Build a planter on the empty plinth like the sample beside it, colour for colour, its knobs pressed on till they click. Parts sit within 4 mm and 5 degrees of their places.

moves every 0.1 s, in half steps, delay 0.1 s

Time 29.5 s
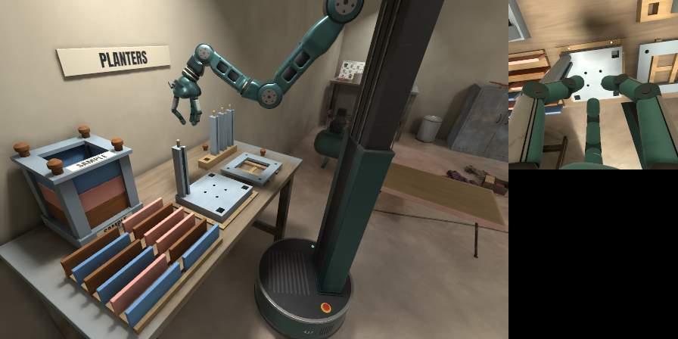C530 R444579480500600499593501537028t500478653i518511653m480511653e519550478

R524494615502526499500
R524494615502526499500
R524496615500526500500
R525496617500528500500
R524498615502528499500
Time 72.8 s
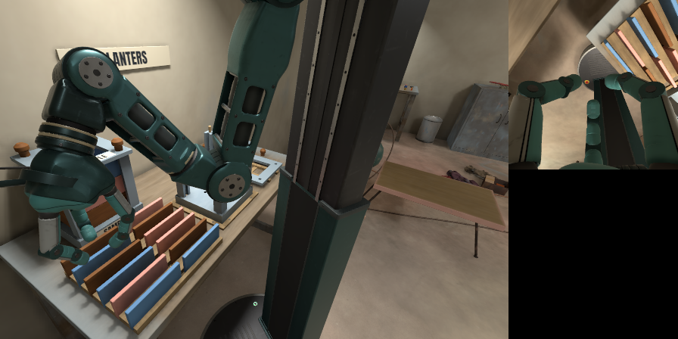C530 R441575320501600500525500597035t500474652i523513652m478513652e489563354

B493500418
B493500419
B493500420
B493500422
B494500425
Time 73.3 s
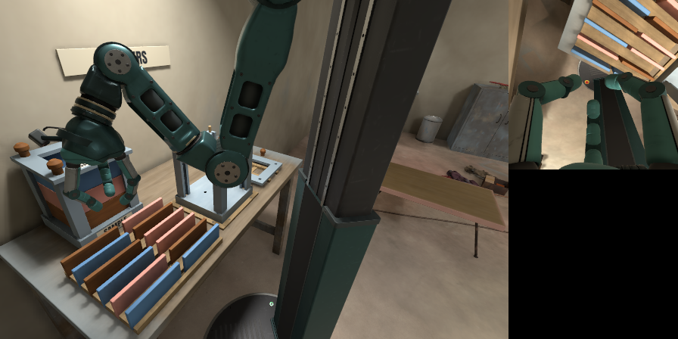C530 R434574349500600500553500585035t500474652i523513652m478513652e489563366

B494500430
B494500435
B495500441
B496500447
B496500455
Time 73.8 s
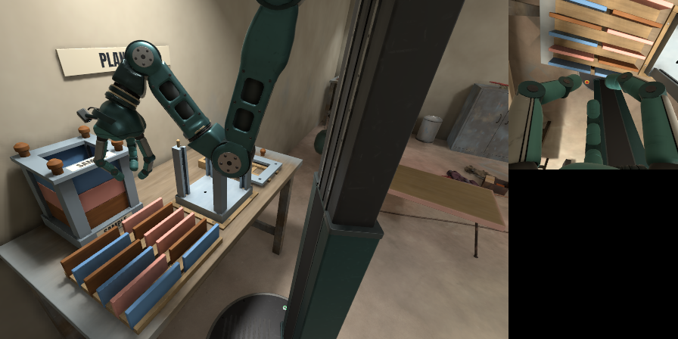C530 R434574373500600500573500569035t500474652i523513652m478513652e492563376

R499500498 B496500462
B497500470
B498500478
B499500486
R499500498502498499500
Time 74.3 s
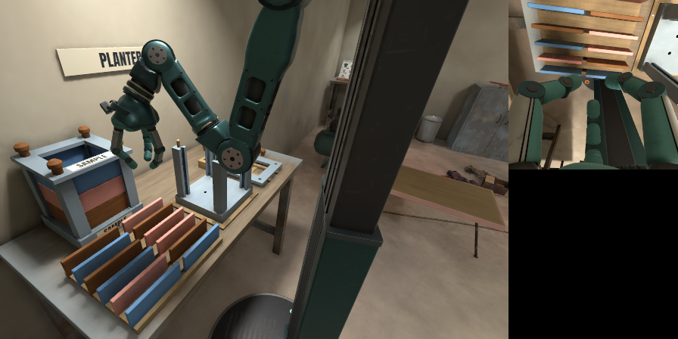C530 R436574385500600500581500559035t500474652i523513652m478513652e495563381

hold
R499500498500500500500
hold
hold
hold
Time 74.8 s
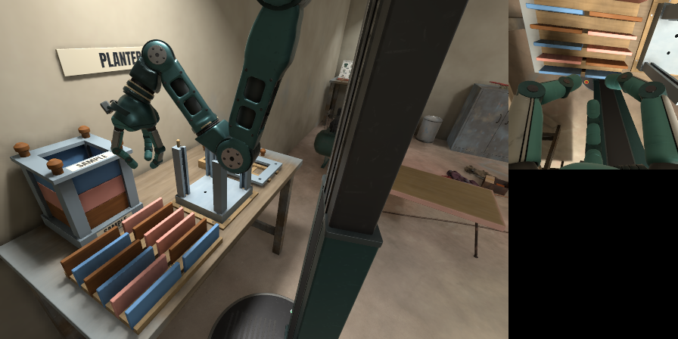C530 R436574385500600500580500559035t500474652i523513652m478513652e495563381

hold
R495518508500492500500
R491538517500482500500
R487556526500472500500
R484572532500462500500
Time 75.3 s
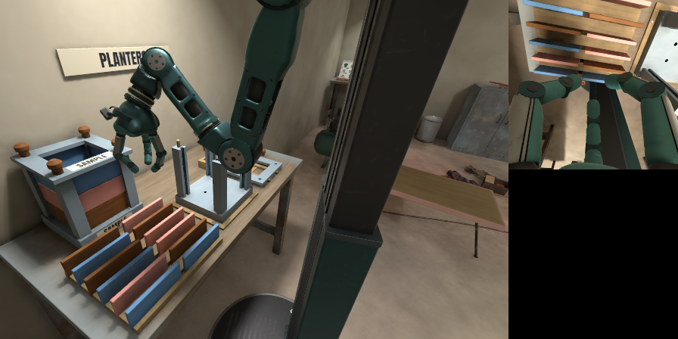C530 R435580387501600500575499567035t500474652i523513652m478513652e496563382

R479590540500454500500
R478600545500450500500
R476604546499448503500
R475604547499448503500
R476604546501448502500i499500500
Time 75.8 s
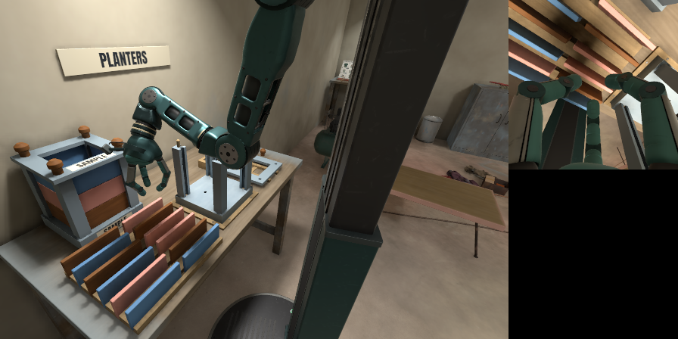C530 R429606399501600499538500593035t500474652i523513653m478513652e494563385

R479600543501450502500
R483588533501458502500
R487572526500468500500
R495556515500482500500
R499540505
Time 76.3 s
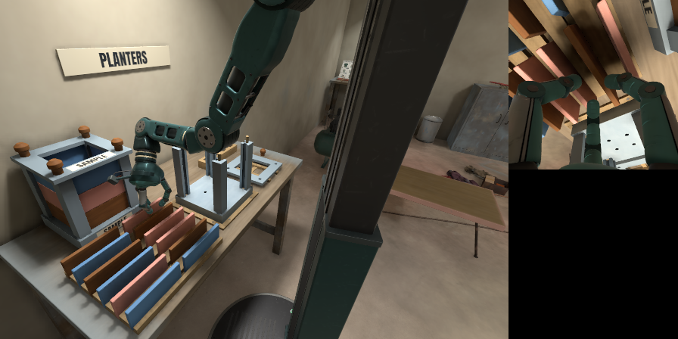C530 R424630409500600500501500600035t500474652i522513652m478513652e481557394

R500522500501498502500
hold
hold
R502500499
R502502499
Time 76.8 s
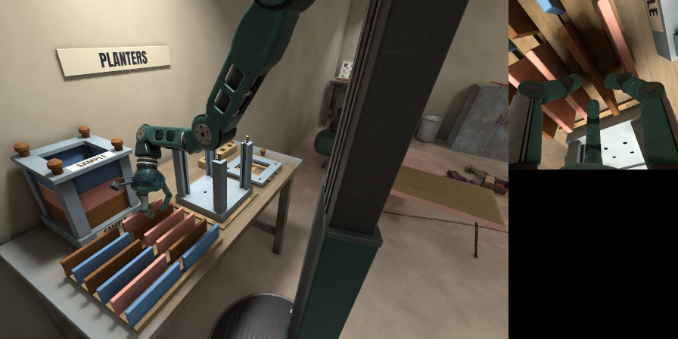C530 R424634409500600500499500600035t500474652i522513652m478513652e479556395

R502516499
R502530499
R500534500
R497530502
R493518504
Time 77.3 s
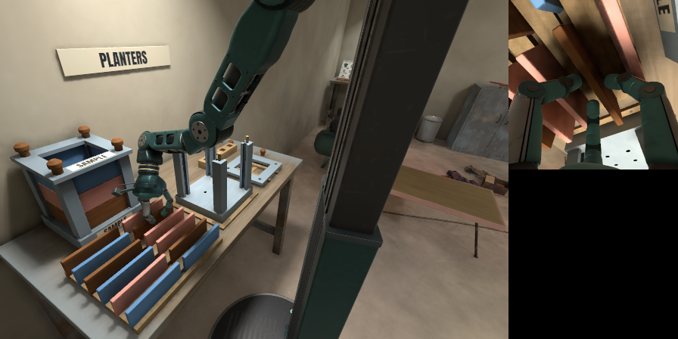C530 R425640409500600500499500600035t500474652i522513652m478513652e477554397

R493508504
hold
R500502500
hold
hold
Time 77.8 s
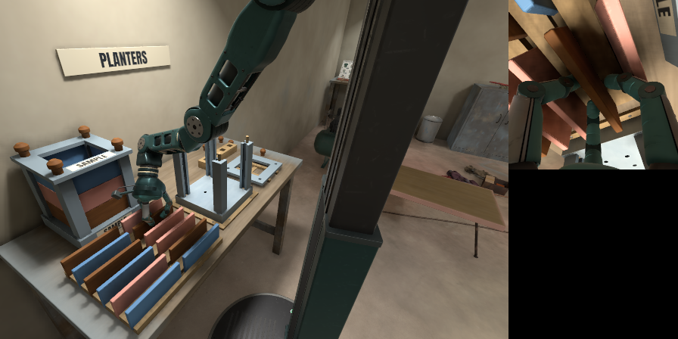C530 R423642409500600500499500600035t500474652i522513652m478513652e473552398

Rt500502500i491495500m502499500
Ri489493498
Ri488493498
Ri487492495
Rt500501500i487493495
